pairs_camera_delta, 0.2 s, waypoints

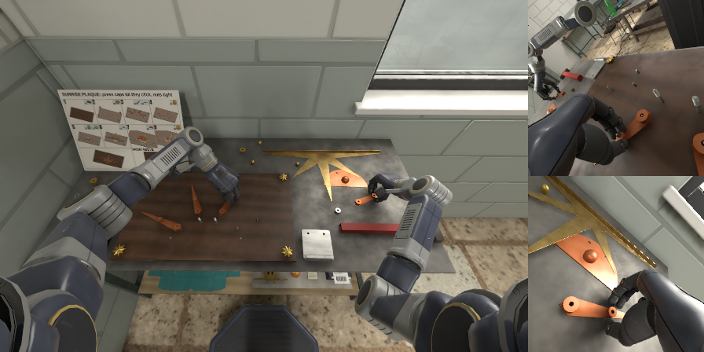R 401 69 782, 0 57 82, -4 -82 57, 23, tips 15 29 124, 24 67 125, 7 67 125, -10 40 66, -21 39 59. L -121 78 753, 9 63 77, -83 -38 41, 7, tips 17 -35 125, 25 -57 126, 6 -55 126, -10 -43 56, -22 -42 51. Base. Head 0 53. Camera 681, 0 -60 -80

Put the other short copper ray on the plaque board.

R: position x=+0 y=+0 z=+1 rotation rx=+0.1 ry=+0.1 rz=+0.0 grip=-1 thumb thumb_x=+0 thumb_y=-2 thumb_z=+0 index index_x=+0 index_y=-1 index_z=+0 middle middle_x=+0 middle_y=-1 middle_z=+0 ring ring_x=-1 ring_y=+0 ring_z=+0 little little_x=+0 little_y=+1 little_z=+0 | L: position x=-2 y=+4 z=+3 rotation rx=-0.1 ry=-0.1 rz=+0.4 grip=-7 thumb thumb_x=+2 thumb_y=-20 thumb_z=-7 index index_x=-5 index_y=+17 index_z=-7 middle middle_x=-1 middle_y=+8 middle_z=-4 ring ring_x=+0 ring_y=+0 ring_z=+0 little little_x=+1 little_y=+1 little_z=+1 | base forward=+0 left=+0 turn_left=+0.0
